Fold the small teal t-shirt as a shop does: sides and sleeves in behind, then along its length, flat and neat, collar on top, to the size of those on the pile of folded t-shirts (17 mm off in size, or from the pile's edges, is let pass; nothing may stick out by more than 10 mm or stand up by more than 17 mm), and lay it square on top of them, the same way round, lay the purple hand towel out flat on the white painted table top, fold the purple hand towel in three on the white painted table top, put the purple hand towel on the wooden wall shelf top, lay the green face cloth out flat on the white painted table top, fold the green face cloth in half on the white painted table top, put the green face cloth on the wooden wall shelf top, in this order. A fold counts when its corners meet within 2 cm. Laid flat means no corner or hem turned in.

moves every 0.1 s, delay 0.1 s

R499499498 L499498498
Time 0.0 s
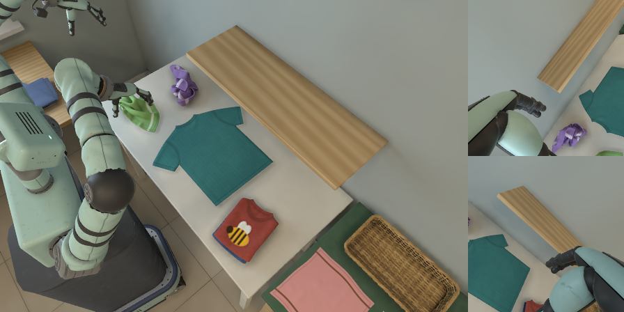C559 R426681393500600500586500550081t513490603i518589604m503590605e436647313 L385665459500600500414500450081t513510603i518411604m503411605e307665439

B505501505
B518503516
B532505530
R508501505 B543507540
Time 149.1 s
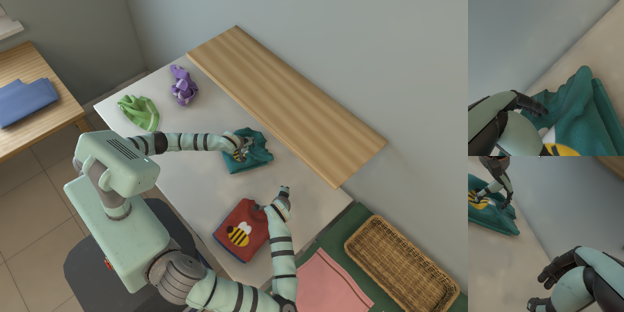C559 R543789369507599516541483590023t513522604i518557605m503557605e530754267 L513807436503600503432504427081t514508603i517416606m504411605e421771424

L517479493504513495500t499502500
L517486494503511496500
L512491496502507498500
L504495498501503499500
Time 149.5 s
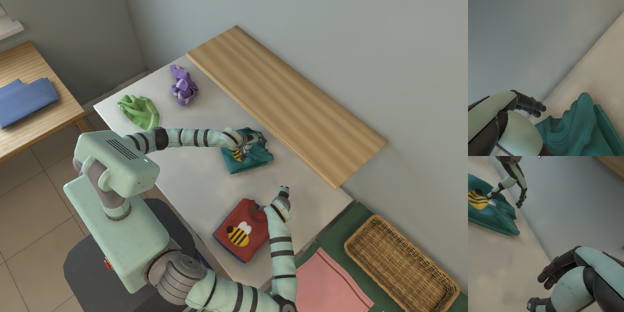C559 R543789369507599516541483590023t513522604i518557605m503557605e530754267 L521799434510599508420512441081t513511603i518411604m503410605e424768425

hold
hold
hold
B500504500
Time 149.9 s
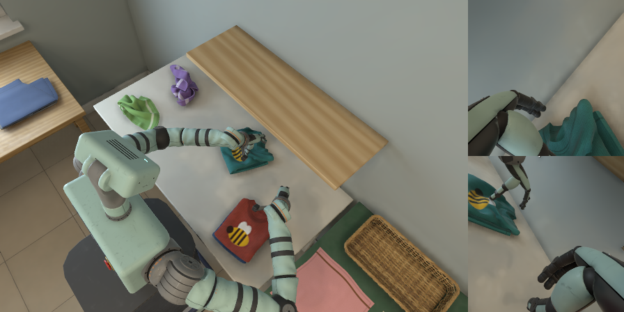C559 R543789369507599516541483590023t513522604i518557605m503557605e530754267 L521799433510599508419513442081t513511603i518411604m503410605e424768425

B500516500
B500531500
L495499504 B500543500
B500551499
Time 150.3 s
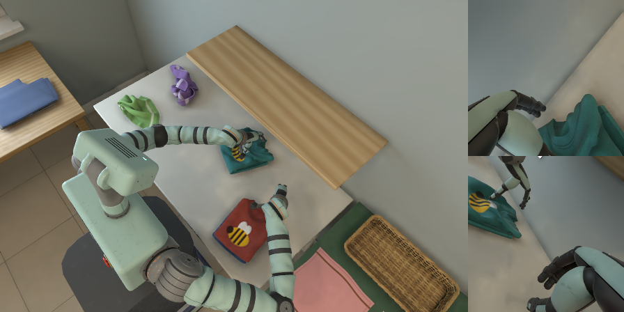C559 R538789376506598516541483590023t513522604i518557605m503557605e522754277 L516799439510599508419513442081t513511603i518411604m503410605e416768435

B500553499
B500548500
B500538500
B500523500
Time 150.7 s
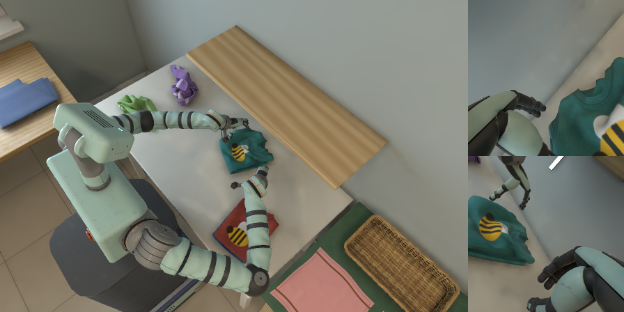C559 R522789394507599515541483590023t513522604i518557605m503557605e509754292 L501799458511599507419513442081t513511603i518411604m503410605e403768450

hold
hold
hold
hold
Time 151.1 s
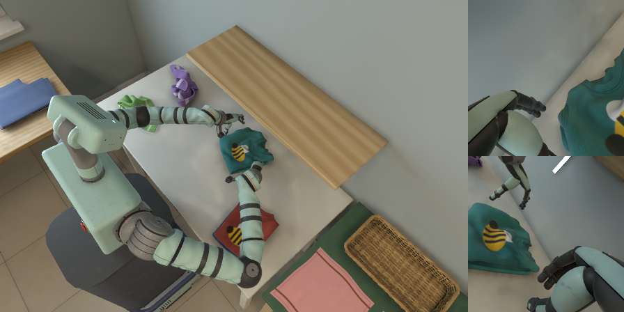C559 R521789395507599516541483590023t513522604i518557605m503557605e507753294 L499799459510599508419513442081t513511603i518411604m503410605e402768452

hold
hold
hold
hold
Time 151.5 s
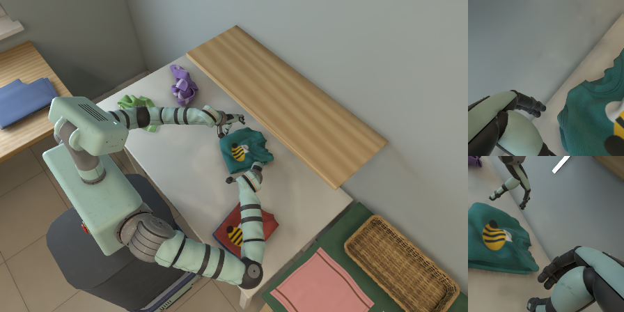C559 R520789396507599516541483590023t513522604i518557605m503557605e507754294 L499799460511599508419513442081t513511603i518411604m503410605e402768452

hold
R499497500 L499497500
Re503502502 Le502504502
R498497500e505505501 Le503509504
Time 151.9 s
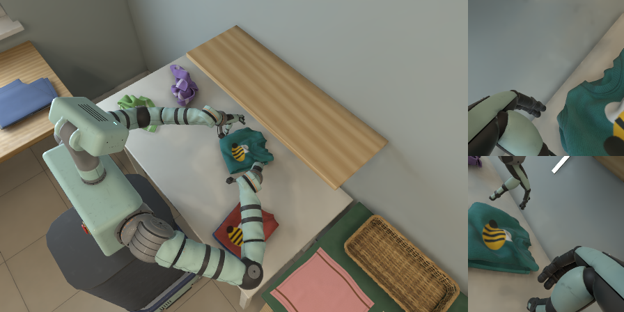C559 R521789396507599516541483590023t513522604i518557605m503557605e508754294 L499798460511599508419513442081t513511603i518411604m503410605e402768452

Re506507501 L499498500e504512505
Re507507502 Le505514506
Re509508502 Le506517506
Re509509503 Le507518507
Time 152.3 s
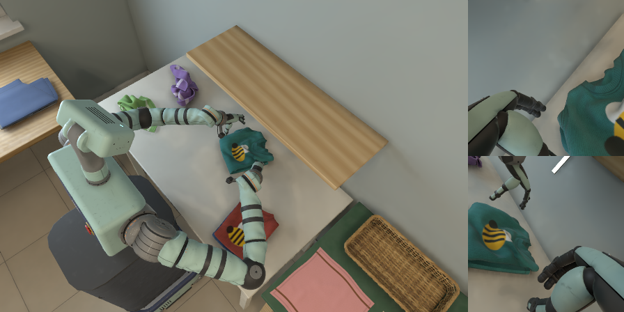C559 R520789396507599516541483590023t513522604i518557605m503557605e511757294 L499799460510599508419513442081t513511603i518411604m503410605e403775455

Re509509503 Le508518507
Re510509503 Le509519507
Re509509503 Le509518506
R499498500e508508503 L498498500e508516505
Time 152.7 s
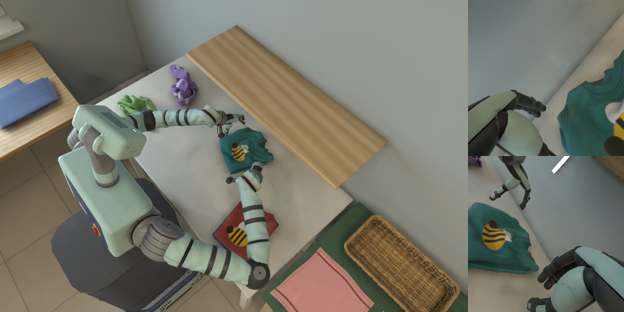C559 R520789396507599516541483590023t513522604i518557605m503557605e515761295 L499799460511599508419513442081t513511603i518411604m503410605e407783458

Re507506503 L498498500e508513504
R498499500e506506503 Le507511503
Re504505503 L499499500
hold
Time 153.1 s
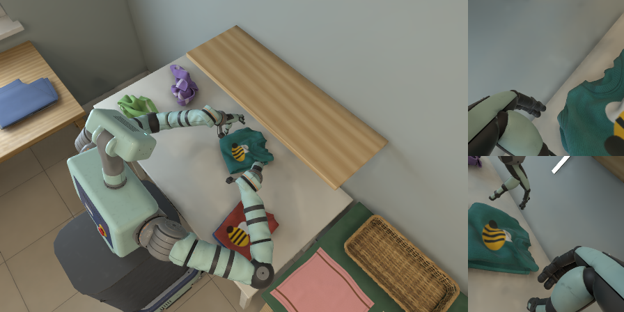C559 R520789396507599516541483590023t513522604i518557605m503557605e517763295 L499798460511599508419513442081t513511603i518411604m503410605e409789459

hold
hold
hold
hold
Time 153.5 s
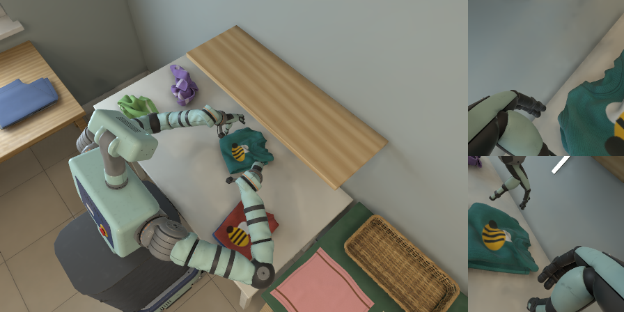C559 R520789396507598516541483590023t513522604i518557605m503557605e517763295 L499798460511599508419513442081t513511603i518411604m503410605e409789459

R503501508499503500500t500499500i500501500m500501500 L504500500500501500500t500499500i500503501m500501500
R507502516499506501500t500497500i500503500m500503500 L509499499500503500500t500493501i500509501m500507500
R512504523499509501500 L515499500499504500500t500488501i500514501m500512500
R515506528498511501500 L520499500499505501500t500487501i500512500m500512500
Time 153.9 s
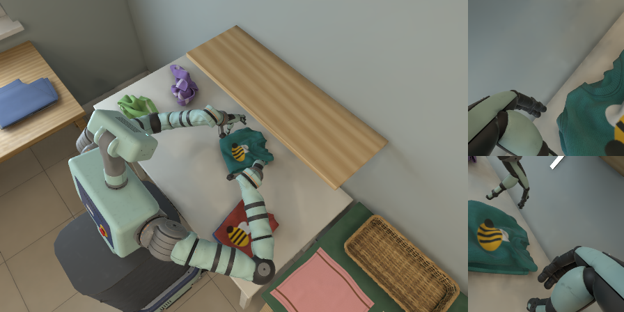C559 R523790400507599514547484587026t512520604i518558605m503559605e519765303 L502799459510599508418513445080t513508603i517418606m503414605e412787459

R516507531498512501500 L523500501499506501500i500511500m500512500
R516508531498513500500 L524500501499506500500t500494499i500511500m500512500
R516510529498514500500 L524501501500506500500t500496498i500512500m500512500
R515511527498515501500 L524502502500507500500t500492500i500511500m500512500
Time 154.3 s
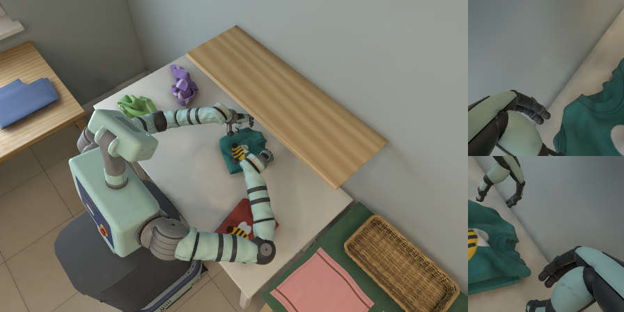C559 R530794414507599509562489577029t512519604i518560605m503560605e519769321 L513799460509599505413510452052t513496605i517432606m503430605e419781456

R514512525498516502500 L524505503499507501500t500488500i500505500m500511500
R514514523497517503500 L524508503499507502500t500488500i500505500m500505500
R514516520497517503500 L524513503499508502500t500490500m500504500
R512516517498517503500 L522516504498507502500t500494499i500508499m500504499
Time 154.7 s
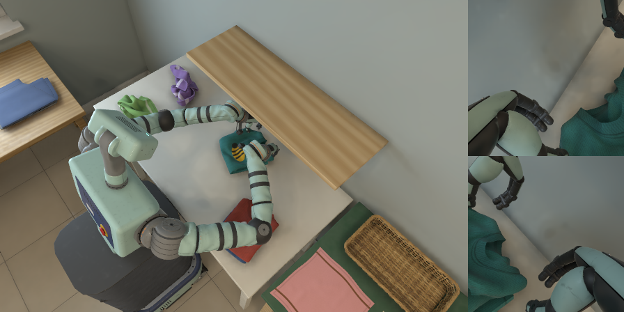C559 R537801425503600503580496560029t512519604i518560605m503560605e517770337 L524803462506600503408507461031t513484605i517441606m503441605e428773451

R509513513498514502500 L517513503499505502500t500499500i500501500m500502500
R506509508499509501500 L511509502500504501500t500497499i500501499
R502504503500505501500 L504504501t500499500i500497500
L500500500
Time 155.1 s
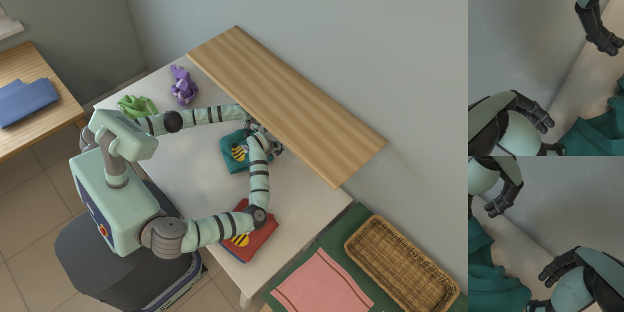C559 R541806430500600500589500545029t512519604i518560605m503560605e514771344 L532809463503600501405503468024t513479604i517444605m503443605e435766444

R498498500
hold
hold
hold
L496499499
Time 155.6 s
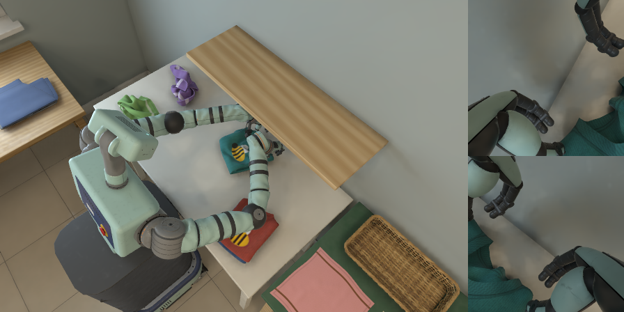C559 R541807430500600500590500544029t512519604i518560605m503560605e514771344 L532810463503600501405503468024t513479604i517443605m503443605e435766443

L495499498
hold
L497497499
hold
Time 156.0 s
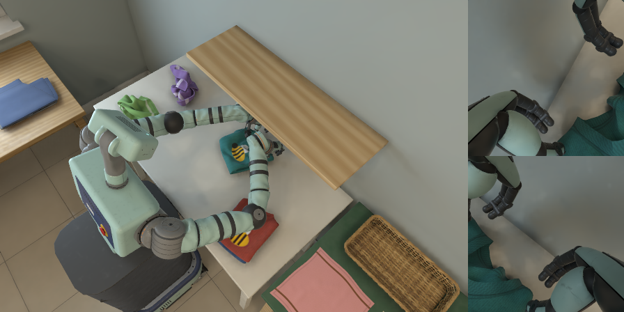C559 R541806430500600500590500544029t512519604i518560605m503560605e514771344 L532810463503600501405503468024t513479604i517443605m503443605e435767444

hold
R499501500 L497500499
R500504501 L498502499
R500508502 L498504499
R501510502 L498505499500500501500
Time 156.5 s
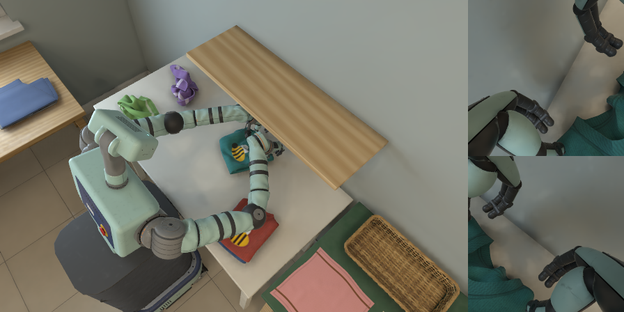C559 R542808430500600500590500544029t512519604i518560605m503560605e513772345 L532811463503600501405503468024t513479604i517443605m503443605e435767443

R502511502 L498506500
R501511502500500499500 L498505500
R500508502 L498504499
R500505501 L497502499
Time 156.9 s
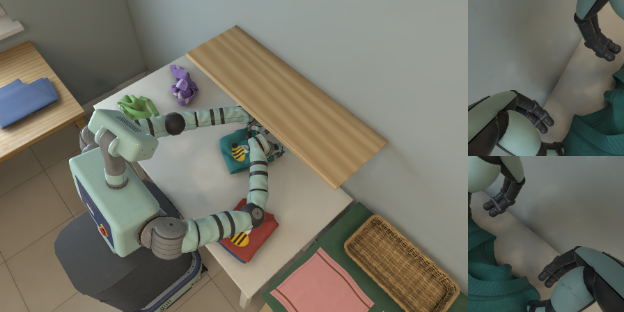C559 R543814431500600500590500544029t512519604i518560605m503560605e512774346 L533814463502600501405502468024t513479604i517443605m503443605e437765440

L497499499500500500500
hold
hold
hold
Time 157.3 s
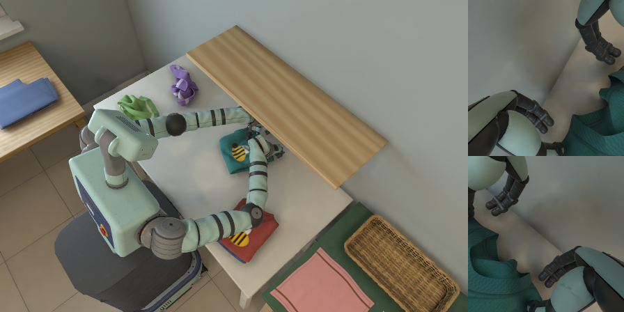C559 R543815432500600500590500544029t512519604i518560605m503560605e512774346 L533815463502600501405502468024t513479604i517443605m503443605e438764439

hold
hold
L495498498
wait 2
L496497499500500500500
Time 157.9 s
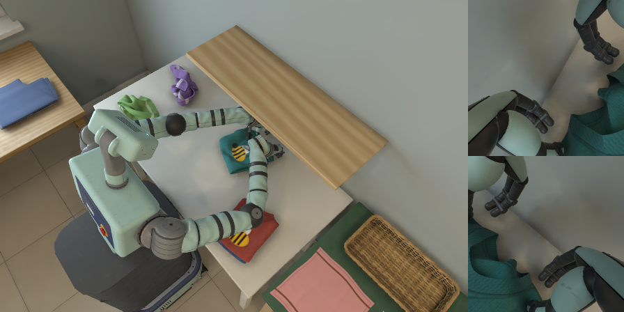C559 R543815432500600500590500544029t512519604i518560605m503560605e512774346 L533815463502600501405502468024t513479604i517443605m503443605e437765440

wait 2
R499499500 L496499499
R499500500 L496500499
L497501499
R499500499 L497501499
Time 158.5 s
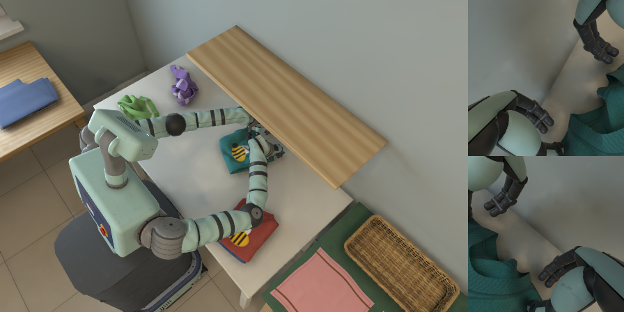C559 R543815432500600500590500544029t512519604i518560605m503560605e512775346 L533816463502600501405502468024t513479604i517443605m503443605e438765439

R499501499 L496501498
R498501500 L496501498
R498501500 L496501499
R499502500 L496501499
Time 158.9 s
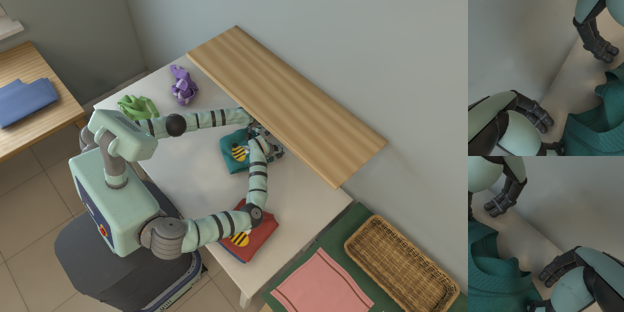C559 R543816432500600500590500544028t512519604i518560605m503560605e512775346 L533816463502600501405502469024t512479604i517443605m503443605e439764438

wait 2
L497501499t500502501
Rt501500501
Lt501503501
R499501499499500500500 L497502500t501503501
hold
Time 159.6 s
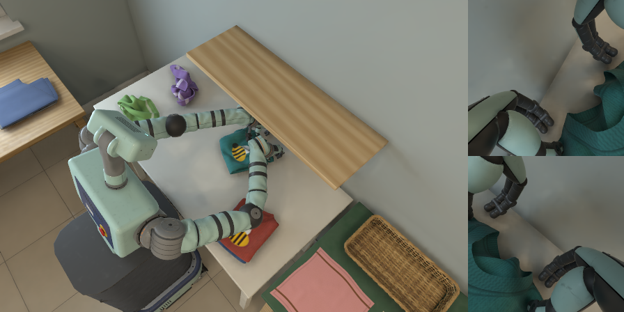C559 R543816432500600500589500545028t512520605i518560605m503560605e512775346 L532816463502600500405502469022t512477604i517443605m503443605e439764438

R499502500t501499500 Lt501504501
Rt500503500i500497500m500497500 Lt501500501i500502500m500503500
Rt500505500i500495500m500495500 L496501499t500497500i500504500m500505500
R498501499i500495500m500495500 Lt500496500m500505500
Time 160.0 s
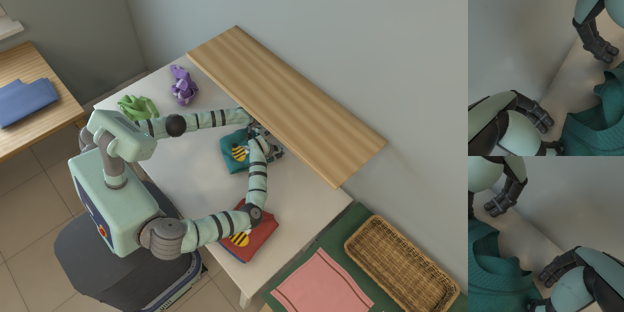C559 R543816432500600500589500545024t512521605i518557605m503558605e512775347 L532816463502600501405502468019t513476604i517444605m503445605e438765439

R497501499t500506500i500495500m500495500 L495502499t500496500i500504500m500505500
R497502498t500506500i500495500m500495500 L495501498t500496500i500504500m500505500
R497501498t500506500i500495500m500495500 L495501498t500496500i500504500m500505500
Rt501506500i500495500m500495500 L496501499t500497500i500504500m500506500
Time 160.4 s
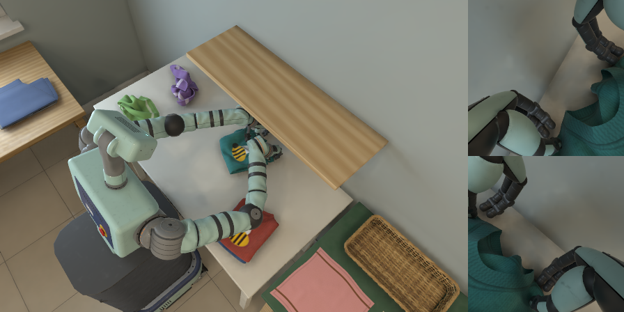C559 R541816431500600500589500545013t512526605i518551605m503552605e512775346 L531816463502600501405502468009t512471604i517449605m503451606e436768441

R499502499t501506500i500494500m500495500 Lt500497500i500505500m500506500
Rt501507500i500494500m500494500 Lt500497500i500505500m500506499
Rt500508499i500494500m500494500 Lt500496500i500505500m500506499
Ri500494499m500494499 Li500505500m500506500
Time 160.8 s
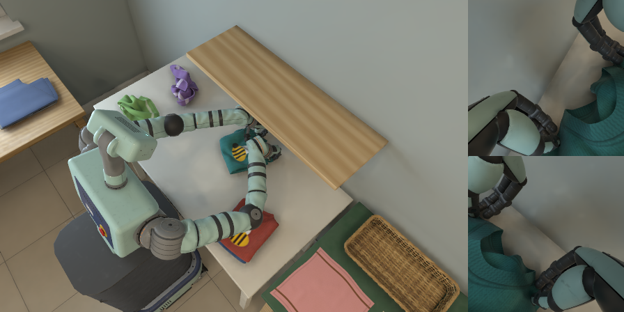C559 R541816431500600500589500545003t512530606i518545606m503546606e512775346 L531816463502600501405502468000t512468604i517454605m503458605e435769442

Rt500503499i500493498m500493499 L498502500t500496500i500505499
Ri500494498m500493499 Lt500496500i500506499
Rt501506498i500498499m500499499 Lt500495500
Rt502520493i499490496m501496497 Lt500494500i500504499
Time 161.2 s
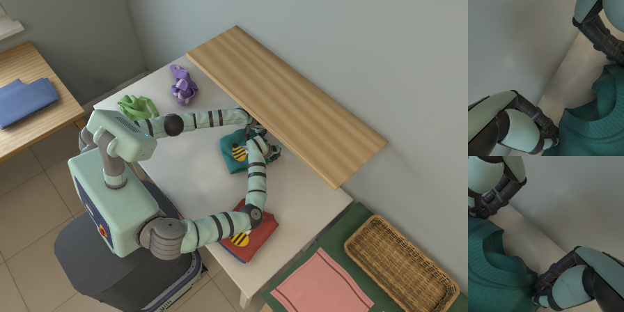C559 R541816431500600500589500545000t512530606i518542605m503541606e512775346 L531816463502600501405502468000t512467605i518458605m503462606e435768442

R499502499t504533484i497482491m501492494 Lt500493499
Rt506541476i496476486m501488492 Lt501490496i499505498m501503498
Lt503474489i498516492m501508495
Rt505536478m501489494 Lt505463480i497524487m502512492
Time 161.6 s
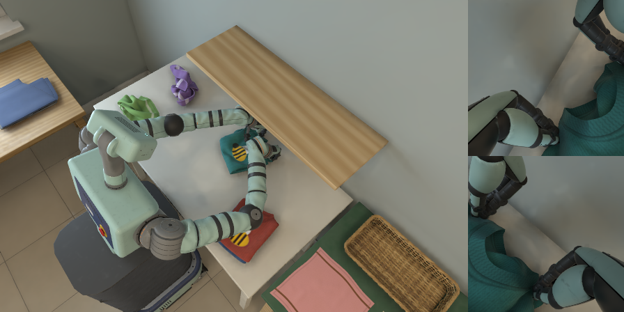C559 R541816431500600500589500545000t511542602i518536603m504540604e512776346 L531816463502600501405502468000t512464605i518459605m504462605e435768442

Rt507528482i497483489 Lt506462478i497525485m501512492
R499499500 L497502499
hold
hold
R499496499501500499500 L496498499500500499500
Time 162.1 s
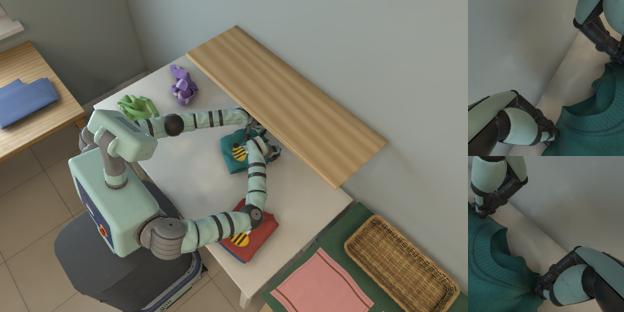C559 R541816431500600500589500545000t511542602i518536603m504540604e512776346 L531817463502600501405502469000t511460604i518462604m503463605e435769442

R498492499501500498500 L495494499500500498500
R497487499502500497500 L495488499501500497500
R495483498502500496500 L493484498501500496500
R493483496502501496500 L491482498501500496500
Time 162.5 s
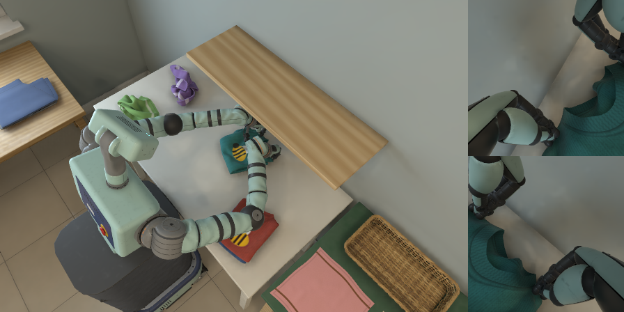C559 R541813431504600502589496545000t511543602i518536603m504540604e513775344 L530814463505600502405506468000t511459604i518462604m503463605e431773447

R492483496503502495500 L490483498502500495500
R492484496503501495500 L490484497502500495500
R490484495502501495500t506527482 L490484497501500495500t501504500i500497501m500496500
R489485494502502495500t504521487i498487493m500493496 L489485497501500495500
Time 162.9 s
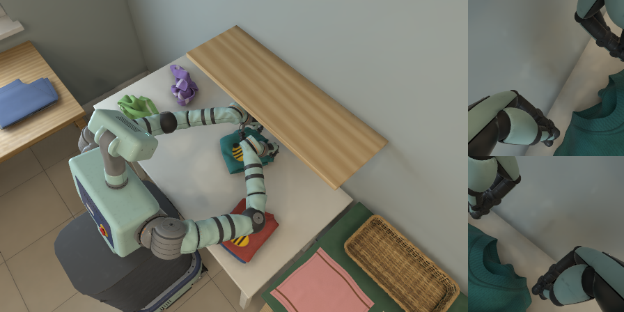C559 R538806429511599506589487543000t511543602i518536603m504540604e514775341 L527807462513599505406513469000t511459604i518461604m503463605e425777452

R489487494502501495500t503515492i499492496m500495498 L488487497501500495500
R490489495501501496500t501507496i501497499m500498500 L490489497501500496500t501493497i499507498m500500499
R492492496501501497500t501498499i502501500m500501501 L492493497t502486494i499511496m500503499
R495496498t500497500i503502501m500501501 L495496499t501494497i499506497m499500500
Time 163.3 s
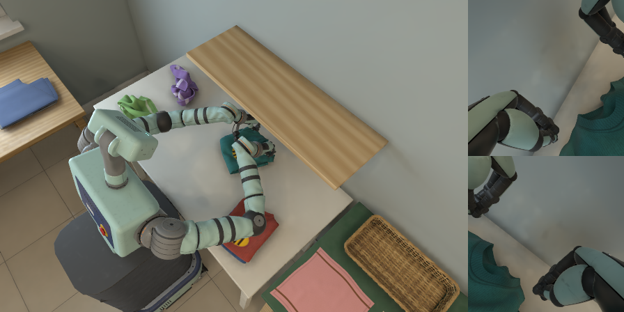C559 R534801427518598509589480541000t511542602i518538604m503541604e514775340 L523801460519598506407520469000t512461603i519458606m503460604e420781455

Ri501503501m499501501 Lt500502500i500499500m499498501
Rt499499500i501502501 Lt500503501
Lt500501500m500498501
Rt499499500 Lm500498501
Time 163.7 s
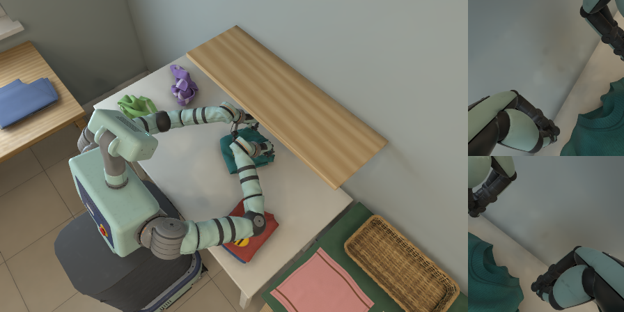C559 R534801427519598509589479540000t511541601i520540605m502540605e514775340 L522801460519598506407520469000t511462603i519459605m503459605e420781455

Rt498499500 Lt500500499
Li501499500
L499499499500500499500
Lt500499499i501500500
R499499500t498497500i501503501m500503501 L499499500500500500500t500501500i501498501m499497501
R500500500500500502500t498490501i502508502m499508502 L499500500499501501500t499507501i501492502m499492502
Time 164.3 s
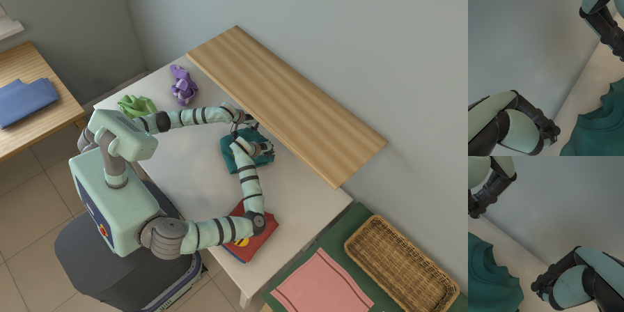C559 R534801427519598509589479540000t511541601i520540605m502540605e514775340 L522801460520598506407521469000t511463603i520460605m503459605e420781455

R501502501501499504500t498483501i501516503m499514502 L500501500497501502500t499515501i501484502m499487502
R502504502501498504500t498481501i501516502m499515502 L500503500496500503500t500516500i500483501m500486500
R502505503501499505500t500487501i500514502m500510500 L500505501496500503500t501511500i500485501
R502505503501499506500t501494501i500509500m501505500 L500504501495501503500m501495499
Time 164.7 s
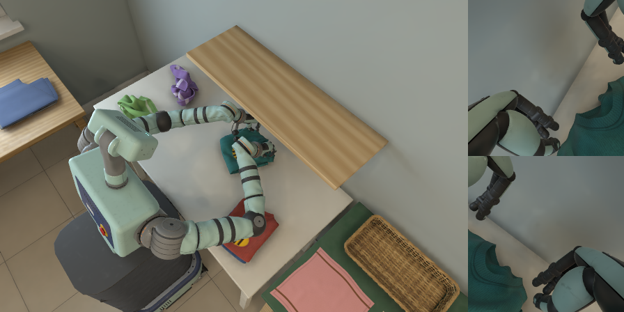C559 R535803428513599510589484542016t509525602i521551608m501554607e514776340 L523803461516599502406516469018t510476603i520446608m502445606e421780455

R502505503501498506500i500506499m501502499 L500504500495501504500t501502501i499498499
R503505503501498506500t502500501i499504498m501501499 L500504500496500504500t501500501m501500500
R502504502501499505500i498502498m501500499 L500504500496500503500i499502499
R501503501501499504500 L500502501497501502500i499501499
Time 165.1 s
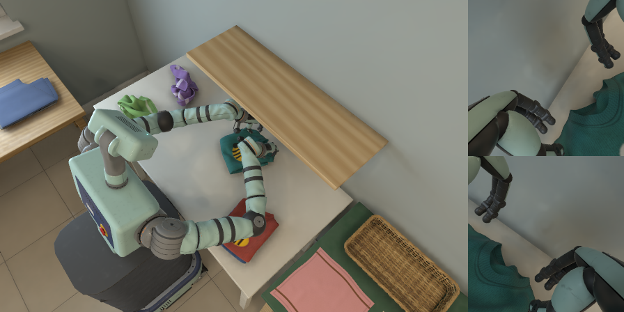C559 R536806429503599511590492544023t511521603i520557607m502557606e514776340 L523806461510599494405508469025t512479604i519442607m503443606e424778453

R500501501i499500499 L499500501
R500499500500500501500 L499499500499500500500t501499500i499501499
hold
Rt501501501i499500500
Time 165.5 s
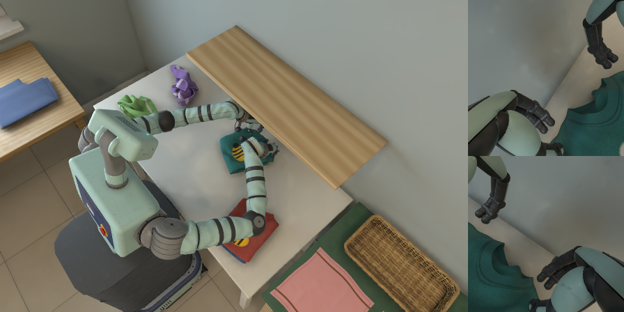C559 R536807430500599512590495544023t511521604i519557606m503557605e514776340 L524807461509599492405506469023t512479604i518444605m503443606e424777453

Ri499500500
hold
hold
L500499500
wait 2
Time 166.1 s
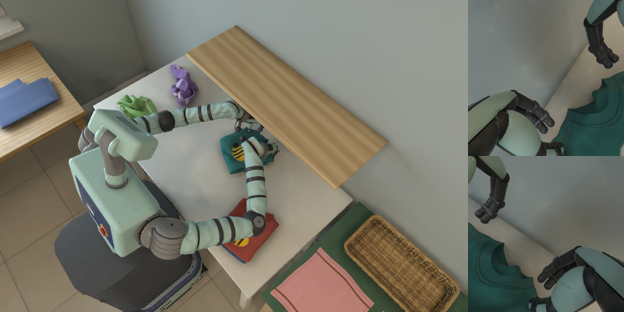C559 R536807430500599512590495544022t512522605i518557606m503557605e514776340 L524807461509599492405506469023t513478604i518444605m503443606e425777453

hold
R498500500 L498501499500500501500
R498503500500500501500 L498504499
R499507499500500502500 L498506500499500502500
R500509499500500502500 L498508500
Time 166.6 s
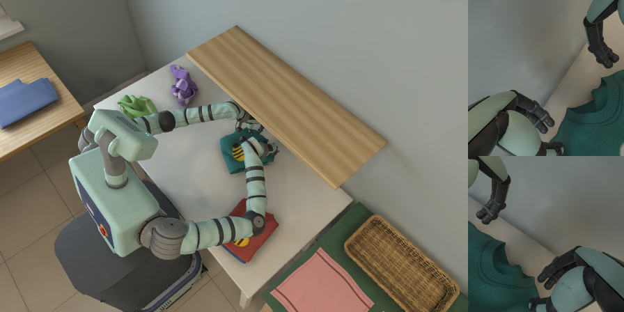C559 R536808430499599512590496544022t512522605i518557606m503557605e513777340 L524809461508599491405505469023t513478604i518444605m503443606e425777452

R499510499500499502500 L498509499499499502500
R499509500500499502500e500501501 L498509499498499503500
R499507500500500502500 L498507500
R499505499 L498504499
